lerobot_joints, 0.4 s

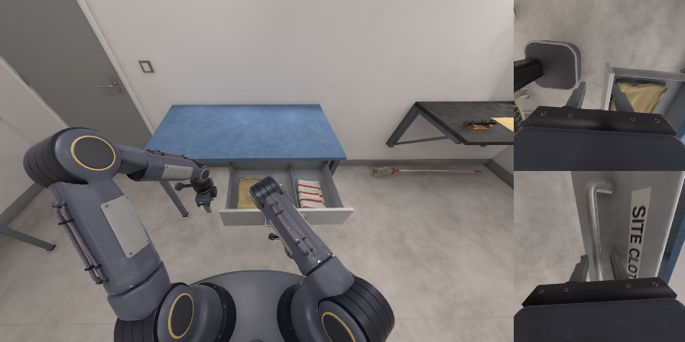R joints -28 99 -31 115 12 -66 -65, 445 -157 78, 74 0 -67, 67 0 74, 40. L joints 2 36 4 108 -35 42 119, 444 202 297, 0 0 -100, 100 0 0, 50. Torso joints 592. Base. Camera 52 0 960, 66 -1 -75, -1 -100 0
{"right_j1.pos": -28.2, "right_j2.pos": 98.8, "right_j3.pos": -31.5, "right_j4.pos": 114.8, "right_j5.pos": 12.3, "right_j6.pos": -65.9, "right_j7.pos": -65.0, "right_grip.pos": 36, "left_j1.pos": 2.2, "left_j2.pos": 35.9, "left_j3.pos": 4.1, "left_j4.pos": 108.2, "left_j5.pos": -34.6, "left_j6.pos": 41.6, "left_j7.pos": 118.6, "left_grip.pos": 45, "t1.pos": 592.4, "forward.pos": 0.0, "left.pos": 0.0, "turn_left.pos": 0.0}

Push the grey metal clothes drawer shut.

{"right_j1.pos": -28.3, "right_j2.pos": 98.7, "right_j3.pos": -31.4, "right_j4.pos": 115.0, "right_j5.pos": 12.4, "right_j6.pos": -65.8, "right_j7.pos": -65.0, "right_grip.pos": 32, "left_j1.pos": 2.2, "left_j2.pos": 35.9, "left_j3.pos": 4.0, "left_j4.pos": 108.2, "left_j5.pos": -34.6, "left_j6.pos": 41.7, "left_j7.pos": 118.6, "left_grip.pos": 45, "t1.pos": 592.4, "forward.pos": -0.2, "left.pos": 0.0, "turn_left.pos": 0.0}
